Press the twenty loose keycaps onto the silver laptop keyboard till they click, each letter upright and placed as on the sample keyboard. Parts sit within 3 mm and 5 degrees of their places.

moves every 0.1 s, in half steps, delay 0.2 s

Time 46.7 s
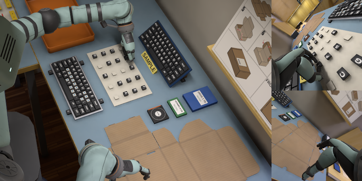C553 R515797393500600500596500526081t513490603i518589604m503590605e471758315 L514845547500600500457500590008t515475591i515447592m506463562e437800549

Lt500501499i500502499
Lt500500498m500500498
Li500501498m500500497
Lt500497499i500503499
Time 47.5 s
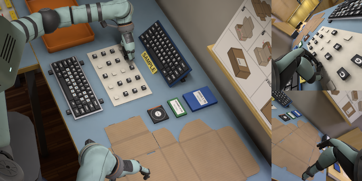C553 R515797393500600500596500526081t513490603i518589604m503590605e471758315 L514845547500600500457500590006t514475590i515450592m506463559e437800549

L461468455
L441474431
L433486423
L433496421
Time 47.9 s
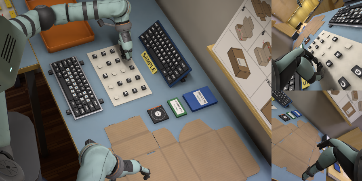C553 R515797393499600500596501526081t513490603i518589604m503590605e471758315 L510839542500600501457500590006t515475591i515450592m506463558e431800553

L434500423e449516511
L434500423
L433500421
L434500423
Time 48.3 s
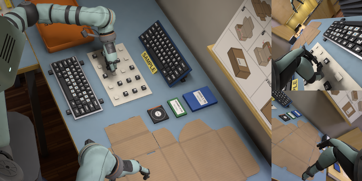C553 R514797393499600500596500526081t513490603i518589604m503590605e471758315 L496838525501600501457499590006t515475591i515450592m506463558e416802558

L434502423
L441506431
L462514453
L480520476
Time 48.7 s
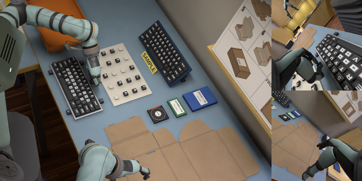C553 R514797393499600500596500526081t513490603i518589604m503590605e471758315 L481839508501600501457500590006t515475591i515450592m506463558e408803560

L490520490
L496514497
hold
hold
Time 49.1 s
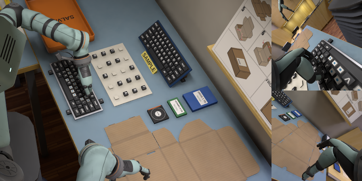C553 R515797393499600500596501526081t513490603i518589604m503590605e471758315 L476843501500600500457500590006t515475591i515450592m506463558e405806559

hold
Lt500498500
Lt500499500i500501500
Lt500501500i500499500
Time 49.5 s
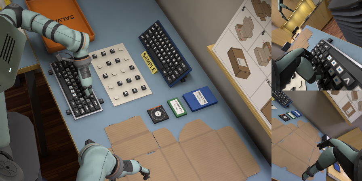C553 R514797393500600500596500526081t513490603i518589604m503590605e471758315 L476844501500600500457500590006t515475590i515450592m506463558e405806559

hold
Lt500503500i500498500
Lt500504501i500497500
Lt499505501i499496500
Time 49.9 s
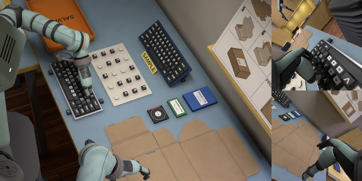C553 R514797393499600500596500526081t513490603i518589604m503590605e471758315 L476844501500600500457500590006t515475590i515449592m506463558e405806559

Lt499505501
hold
L502488502t500504501
L508474503
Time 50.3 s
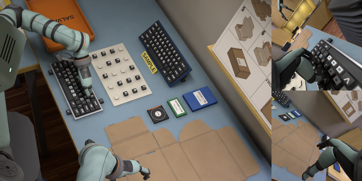C553 R515797393500600500596500526081t513490603i518589604m503590605e471758315 L476844501500600500457500590012t515478590i514445592m506463558e405806559

L532470514t500499500i500498499m500500502e531496497
L564474528t500496500i500499499m500500503
L581482535m500500504
L583492535
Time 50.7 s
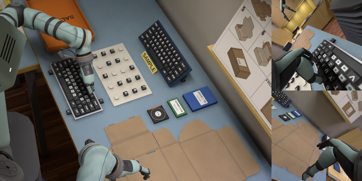C553 R514797393500600500596500526081t513490603i518589604m503590605e471758315 L479840503500600500457500590015t514482591i514444592m506463558e408805559

L581498533
L581498535
L583500535
L581504535
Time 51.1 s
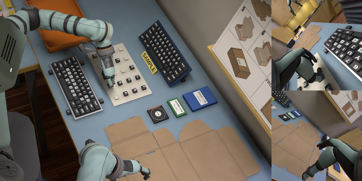C553 R515797393500600500596500526081t513490603i518589604m503590605e471758315 L498838511500600499457500590012t514478591i514444591m506463562e422804555

L561514525
L536524515
L517524507
L504518503
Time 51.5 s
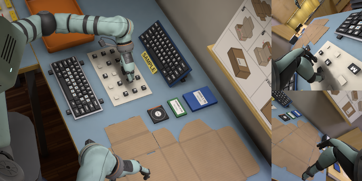C553 R515797393500600500596500526081t513490603i518589604m503590605e471758315 L515840518500600499457500590012t514478591i514444591m506463562e436804549

L498508502
hold
L498498500
hold
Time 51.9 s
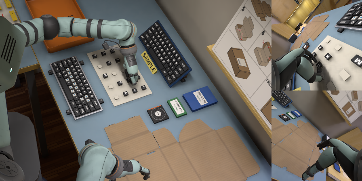C553 R514797393500600500596500526081t513490603i518589604m503590605e471758315 L517845519500600500457500590012t514478591i514444591m506463562e437806547

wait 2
Lt500497500i500504500
Lt500496500i500505500
hold
Lt500497500i500505500
Li500505500
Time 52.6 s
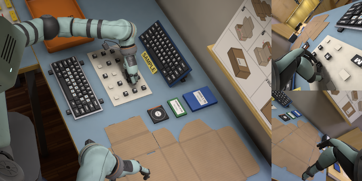C553 R515797393500600500596500526081t513490603i518589604m503590605e471758315 L517845519500600500457500590009t514476591i515446592m506463562e437806547

Lt500502500i500501500
Lt500500499i500502499m500500499
Lm500500498
Lt501497499i501503499m500500497
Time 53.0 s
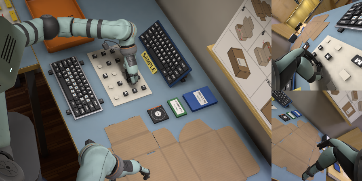C553 R515797393500600500596500526081t513490603i518589604m503590605e471758315 L517845519500600500457500590006t514475591i515449592m506463562e437806547

hold
Lm500500498
L498496500m500500498
L496490499
L492476497
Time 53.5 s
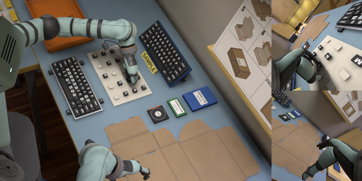C553 R515797393499600500596500526081t513490603i518589604m503590605e471758315 L517845519500600500457500590006t515475591i516450592m506463559e437806547

L479468490
L450468473
L426474460
L416488457
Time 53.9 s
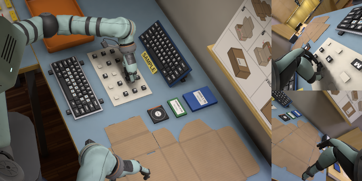C553 R515797393499600500596501526081t513490603i518589604m503590605e471758315 L515841518501600500457500590006t515475591i516450592m506463557e436804549

L417496455e444512518
L419500455
L419502455
L419504455
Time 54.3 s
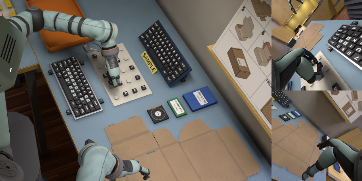C553 R514797393500600500596500526081t513490603i518589604m503590605e471758315 L498838508501600501457500590006t515475591i516450592m506463557e423805555

L426508460
L450516473
L472520485
L489518494
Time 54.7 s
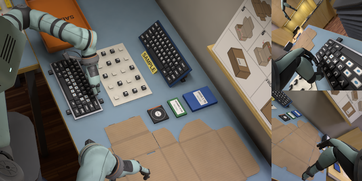C553 R514797393499600500596500526081t513490603i518589604m503590605e471758315 L481839499501600501457500590006t515475591i516450592m506463557e411805558

L496514499
hold
hold
hold
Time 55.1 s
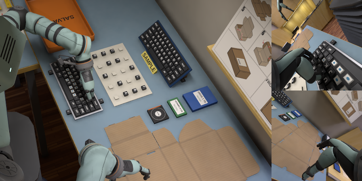C553 R515797393499600500596501526081t513490603i518589604m503590605e471758315 L478844497501600500457500590006t515475590i516450592m506463557e409808557

Lt500499500i500502499
Li500501500
Lt500501500i500499500
Lt500502500
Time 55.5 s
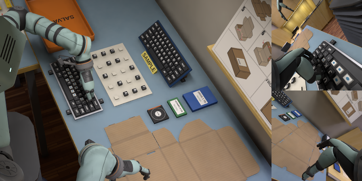C553 R515797393500600500596500526081t513490603i518589604m503590605e471758315 L478844497500600500457500590006t515474590i516450592m506463557e409808557

Lt500503500i500498500
Lt500504501i500497500
Lt500505501i500496500
hold
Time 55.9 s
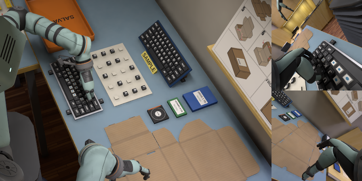C553 R515797393500600500596500526081t513490603i518589604m503590605e471758315 L478844497500600500457500590007t515475590i516449592m506463557e409808557

Lt500504501
L499486504
L504474509
L520470534t499499500i499498499m500500502
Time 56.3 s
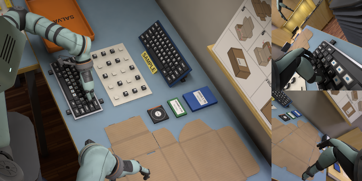C553 R515797393500600500596500526081t513490603i518589604m503590605e471758315 L478844497500600500457500590013t515479590i515445592m506463557e409808557

L536474561t500497500m500500503e511484504
L542484572i499499500m500500504e514492500
L545492577
L545496577
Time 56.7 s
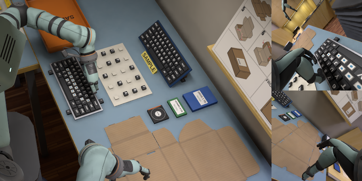C553 R515797393500600500596500526081t513490603i518589604m503590605e471758315 L482839505500600500457500590014t514480591i515443592m506463559e410804559

L544498575m500500501
L544500575
L544500575
L544502575
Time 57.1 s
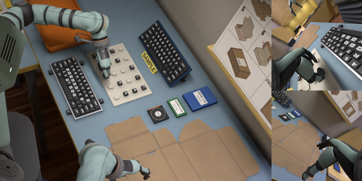C553 R515797393500600500596500526081t513490603i518589604m503590605e471758315 L493838522500600499457501590012t514478591i514443592m506463561e414802559

L542506572
L531514554
L519522532
L508522514
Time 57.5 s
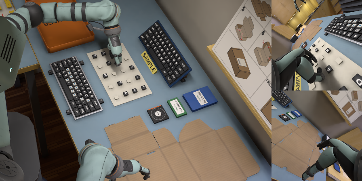C553 R515797393500600500596500526081t513490603i518589604m503590605e471758315 L503839539500600499457501590012t514478591i514443592m506464562e423801556

L502518502
L498508500
hold
hold
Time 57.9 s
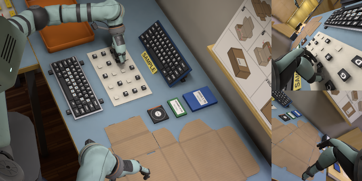C553 R515797393500600500596500526081t513490603i518589604m503590605e471758315 L506845543500600500457500590012t514478591i514443592m506464562e426803554

Lt500498500i500503500
Lt500495500i500505500
Li501506500
Li501506500
Li501506500
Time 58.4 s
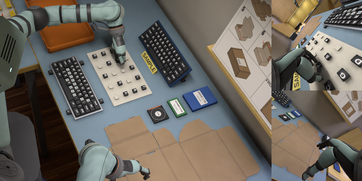C553 R515797393500600500596500526081t513490603i518589604m503590605e471758315 L506845543500600500457500590009t515476591i514446592m506464562e426803554

L498498500t500501499i500502498
Lm500500498
Lm500500497
Lt500497499i500503499
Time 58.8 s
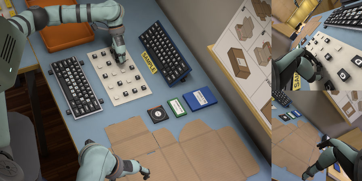C553 R514797393500600500596500526081t513490603i518589604m503590605e471758315 L506845543500600500457500590006t514475591i515450593m506464562e426803554

L498496500m500500498
L498492500m500500498
L497480495
L492470488
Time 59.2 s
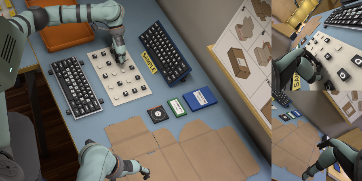C553 R515797393500600500596500526081t513490603i518589604m503590605e471758315 L506845543500600500457500590006t514475590i515450592m506463559e426803554

L478468462
L463472432
L456480419
L454492415
